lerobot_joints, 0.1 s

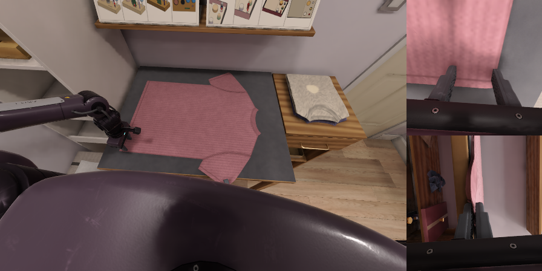R joints -30 35 -62 96 50 31 -71, 247 -64 3, 90 43 -7, 6 3 100, 3. L joints 94 83 -128 109 -61 -17 30, 330 438 25, -1 14 -99, -100 -9 0, 50. Torso joints 769. Base. Head 11 62. Camera 115 14 661, 46 9 -88, 20 -98 0
{"right_j1.pos": -30.0, "right_j2.pos": 34.9, "right_j3.pos": -62.0, "right_j4.pos": 96.0, "right_j5.pos": 50.0, "right_j6.pos": 30.9, "right_j7.pos": -71.3, "right_grip.pos": 3, "left_j1.pos": 93.8, "left_j2.pos": 83.0, "left_j3.pos": -127.7, "left_j4.pos": 109.5, "left_j5.pos": -61.3, "left_j6.pos": -17.2, "left_j7.pos": 29.6, "left_grip.pos": 45, "t1.pos": 769.2, "forward.pos": 0.0, "left.pos": 0.0, "turn_left.pos": 0.0, "pan.pos": 11.4, "tilt.pos": 61.9}

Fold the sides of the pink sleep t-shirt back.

{"right_j1.pos": -30.0, "right_j2.pos": 34.9, "right_j3.pos": -62.0, "right_j4.pos": 96.0, "right_j5.pos": 50.0, "right_j6.pos": 30.8, "right_j7.pos": -71.3, "right_grip.pos": 1, "left_j1.pos": 93.5, "left_j2.pos": 82.8, "left_j3.pos": -127.8, "left_j4.pos": 109.2, "left_j5.pos": -60.9, "left_j6.pos": -17.2, "left_j7.pos": 29.4, "left_grip.pos": 45, "t1.pos": 769.2, "forward.pos": 0.0, "left.pos": 0.0, "turn_left.pos": 0.0, "pan.pos": 11.4, "tilt.pos": 61.9}
